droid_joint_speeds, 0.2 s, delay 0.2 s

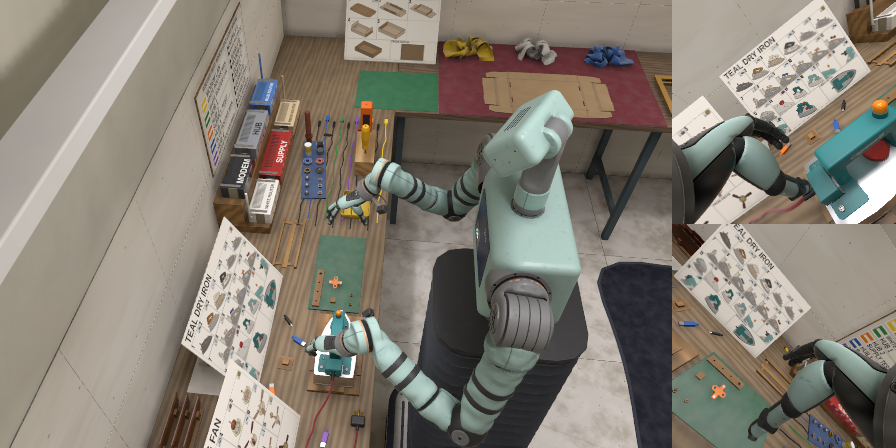R joints 10 20 -6 132 57 -125 63, 394 -234 272, 0 0 -100, 100 0 0, 81, tips 13 -10 103, 20 89 104, 5 90 105. L joints 7 18 -24 116 36 -92 64, 407 130 173, 0 -19 -98, -100 0 0, 54, tips 13 -7 105, 20 -73 106, 5 -74 105. Torso joints 400. Base. Camera 282 879 1487, 9 -67 -74, -99 -11 -1

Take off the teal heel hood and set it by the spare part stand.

[0.00, 0.00, 0.00, 0.00, 0.01, -0.01, 0.01, 0.00, 0.000, 0.000, 0.000, 0.000, 0.000, 0.000, 0.000, 0.000, 0.000, -0.05, 0.00, -0.06, -0.07, -0.10, 0.18, -0.02, 0.25, 0.000, 0.000, 0.000, 0.000, 0.000, 0.000, 0.000, 0.000, 0.000, -0.002, 0.000, 0.000, 0.00]
